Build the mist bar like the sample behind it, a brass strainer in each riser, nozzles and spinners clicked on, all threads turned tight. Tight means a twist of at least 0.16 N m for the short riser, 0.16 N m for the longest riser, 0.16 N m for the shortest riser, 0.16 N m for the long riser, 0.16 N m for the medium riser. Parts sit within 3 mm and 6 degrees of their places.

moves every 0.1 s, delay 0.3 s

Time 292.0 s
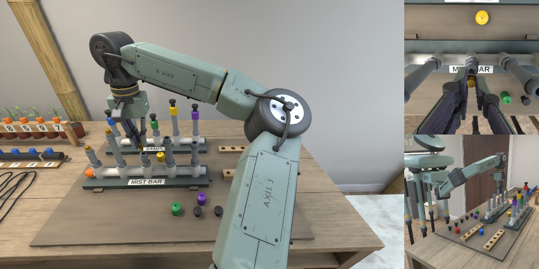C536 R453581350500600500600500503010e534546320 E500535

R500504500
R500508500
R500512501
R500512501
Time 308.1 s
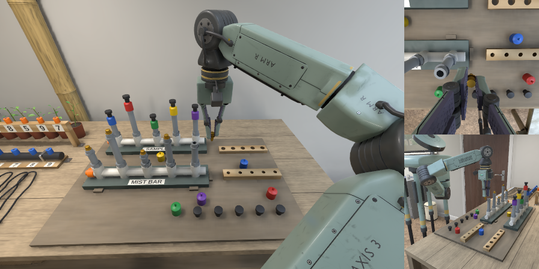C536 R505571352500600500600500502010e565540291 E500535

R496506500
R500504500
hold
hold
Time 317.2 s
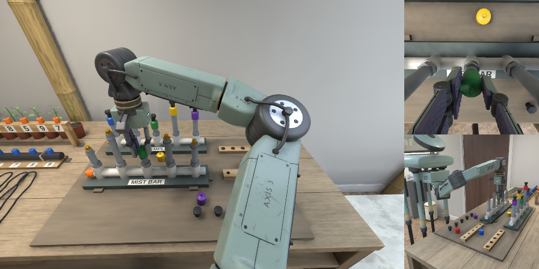C536 R453589351500600501600500503027e536549321 E500535

hold
hold
R500508500
R500503500
R500500500
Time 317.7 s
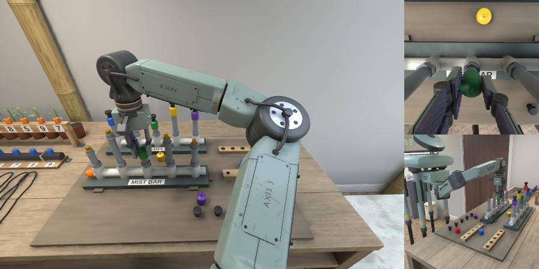C536 R453590351500600500600500503027e536550322 E500535

R500498500500500500500
hold
hold
R500500500
hold
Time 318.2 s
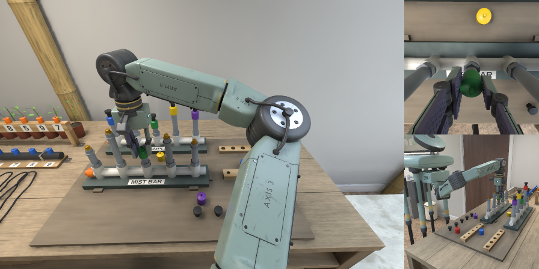C536 R453590351500600500600500503027e536550321 E500535

hold
hold
R500500500500500500513
hold
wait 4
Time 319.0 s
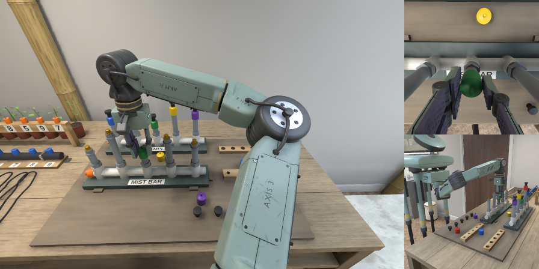C536 R453590351500600500600500503032e536550321 E500535

R500497500
R500491499
R500482499
R500471500
R503466505
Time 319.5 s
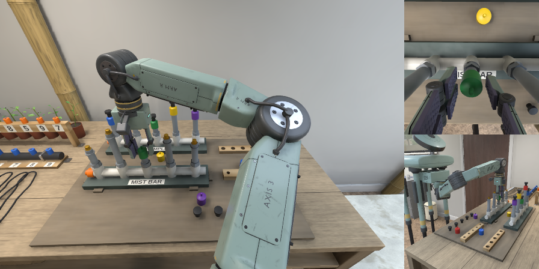C536 R453589351500600500600500503040e536549321 E500535

R508472514500501500500
R516483525
R525497534500502500500
R535508535500503500500
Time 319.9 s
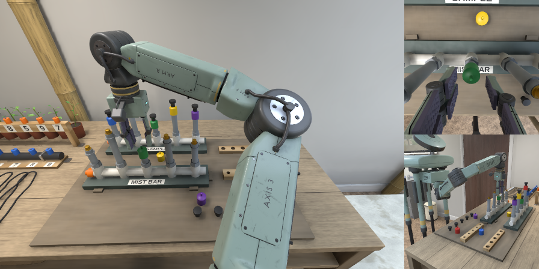C536 R454577352500600500600500503040e534544320 E500535

R548516528500503500500
R556520518500503499500
R560521509501504499500
R560521503501505500500
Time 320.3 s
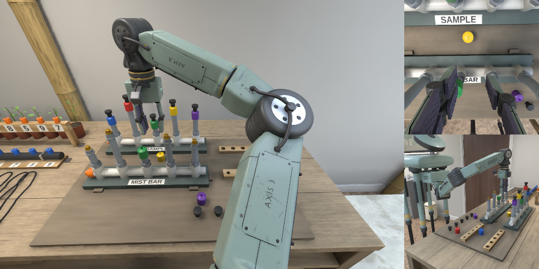C536 R463576363500600500600500500040e536546320 E500535

R561521499500505500500e541514473
R560521497499504500500e538513471
R560522495500504499500e535505466
R561522495500504499500e533501462
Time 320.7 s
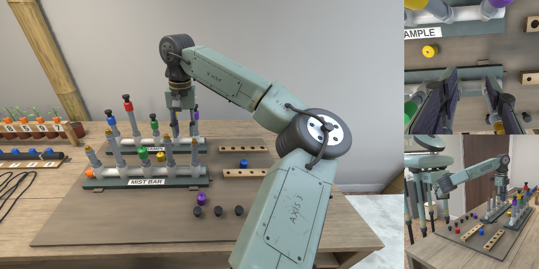C536 R488585369500600501600500494040e553553313 E500535

R562522494500503500500e530506464
R558521495500503500500
R550519496
R540516497
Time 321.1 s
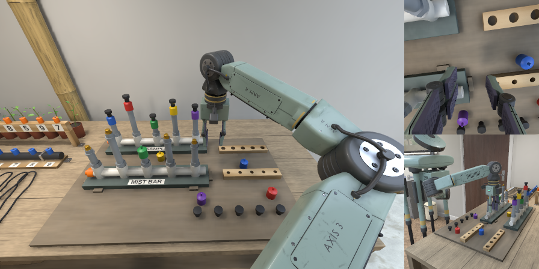C536 R513594367500600500599500488040e568556299 E500535

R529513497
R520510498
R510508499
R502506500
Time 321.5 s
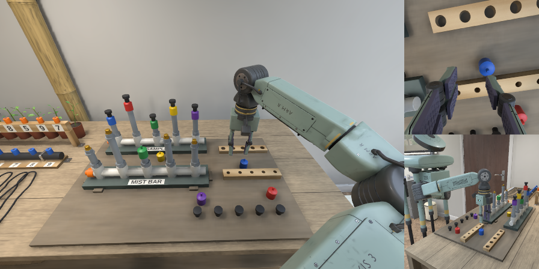C536 R534602365499600500599501486040e577562288 E500535

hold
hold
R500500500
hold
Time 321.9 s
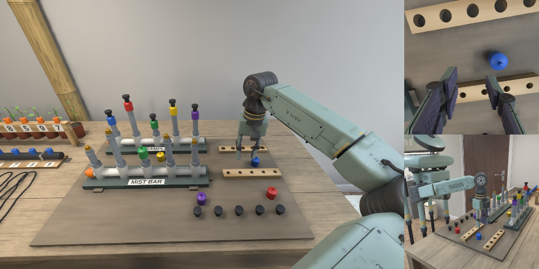C536 R539605365500600500599500486040e579564286 E500535

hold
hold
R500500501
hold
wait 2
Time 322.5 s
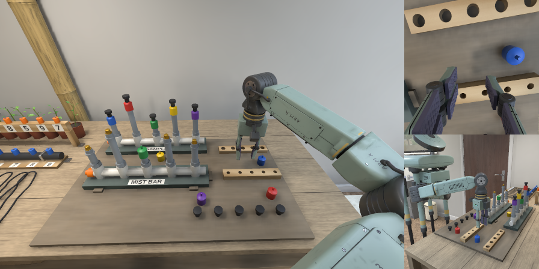C536 R539605365500600500599500486040e579564286 E500535

R503497501
R508494502
R518494505500497500500
R528495507500494500500
R533498508500494500500
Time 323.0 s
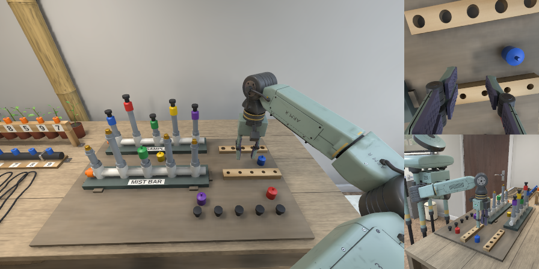C536 R540605365500600500599500486040e579564286 E500535

R531500508500496500500
R525503507
R517505505
R509506502
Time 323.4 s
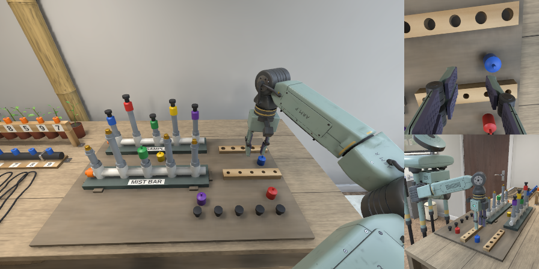C536 R550603368500600500600500492040e579565285 E500535

R503506501
hold
hold
hold
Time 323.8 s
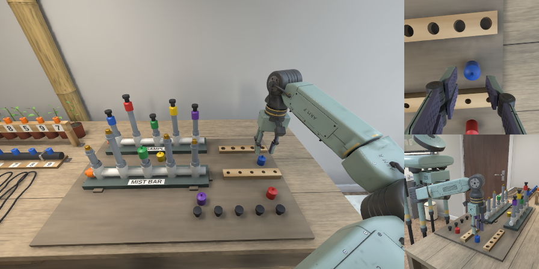C536 R558605370499600500600501494040e580566285 E500535

R499506500
R499513499500499500500
R500520499
R500524500
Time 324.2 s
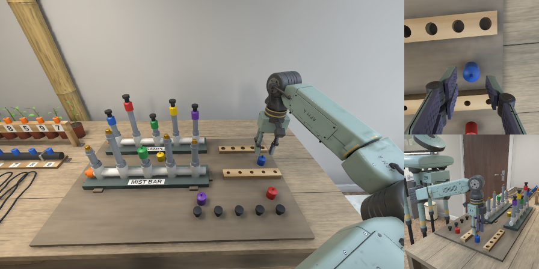C536 R558606370500600500600500494040e580566285 E500535

R500520500
R500513500
R500506500
hold
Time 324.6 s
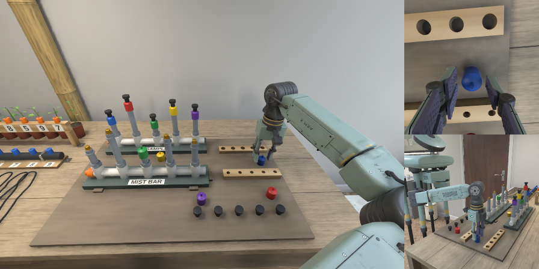C536 R558614370500600500600500494040e581570284 E500535

hold
R500499500500500500476
hold
hold
hold
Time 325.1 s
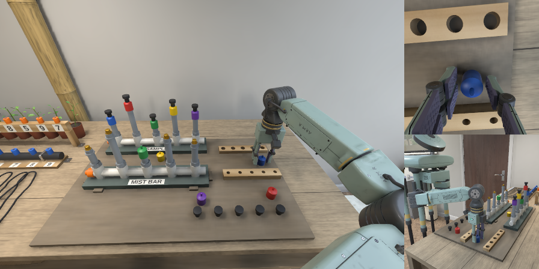C536 R558617370500600500600500494040e582572284 E500535

hold
hold
hold
hold
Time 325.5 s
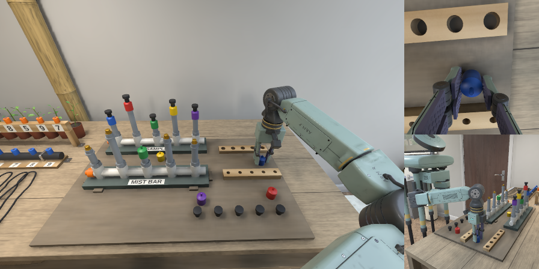C536 R558616370500600500600500494028e582572284 E500535

hold
hold
hold
hold
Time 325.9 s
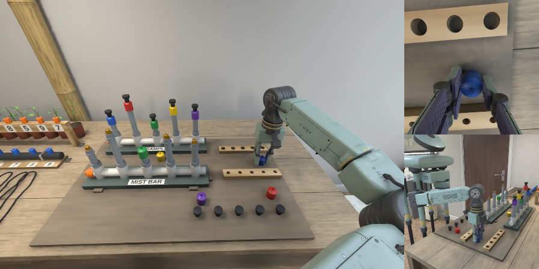C536 R558616370500600500600500494027e582572284 E500535

R500495500
R497489500
R484484500
R469483500
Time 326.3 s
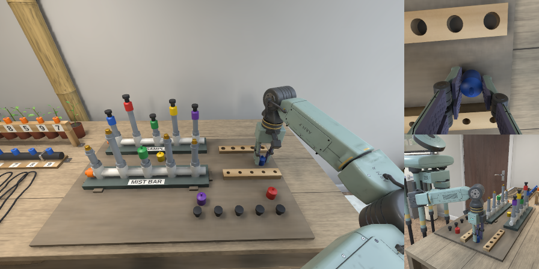C536 R558616370500600500600500494027e582572284 E500535

R453482500
R444482500
R437481501500499500500
R437482501
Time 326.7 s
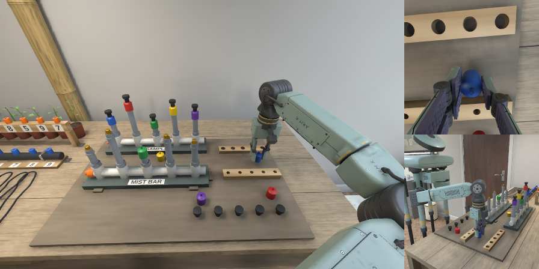C536 R551611370500600500600500494027e580569286 E500535

R435482500
R437483500499499500500
R437483500500498501500
R435482501500498501500
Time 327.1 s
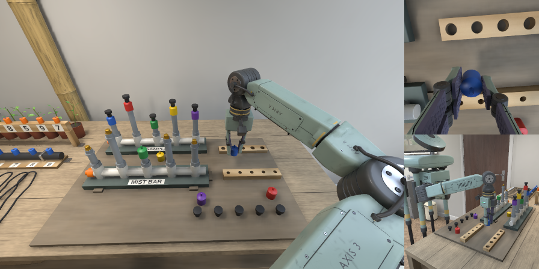C536 R523602370501600500600499495027e571561298 E500535

R435482501
R437483500500499500500
R436483500500498500500
R437483500e456485522
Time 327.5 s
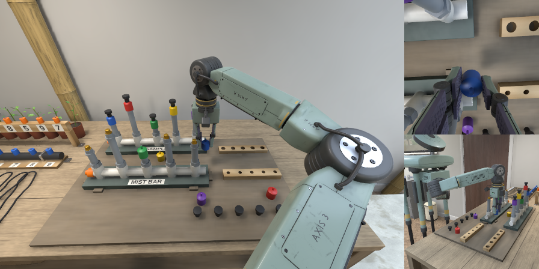C536 R496595370500600500600500497027e557555310 E500535

R435483501500499501500e452485520
R436483500501499501500
R438483499501498501500
R438483497
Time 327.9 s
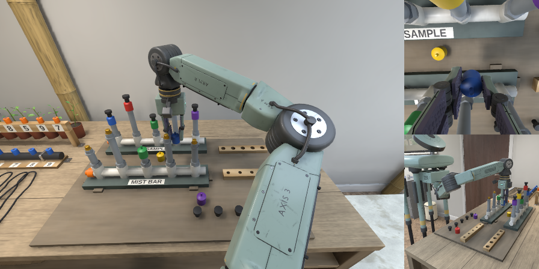C536 R473589370501600499600499499027e543551318 E500535

R437484494500499500500
R437484490
R441484482501499500500
R447485475
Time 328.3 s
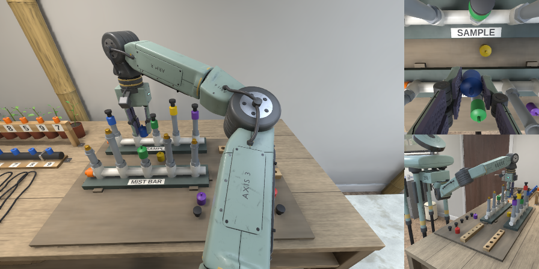C536 R446581369500600500600500501027e521546325 E500535

R460490468
R471496465500499501500
R481503471
R488508481
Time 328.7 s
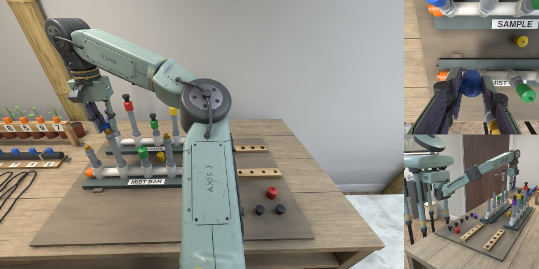C536 R422574362501600500600499502027e499543326 E500535

R495510491
R499509497
hold
R500502501
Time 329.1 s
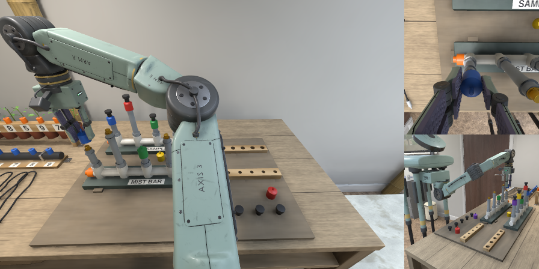C536 R412575350500600500600500503027e495542325 E500535

hold
R500500500
R500500500
R500504500
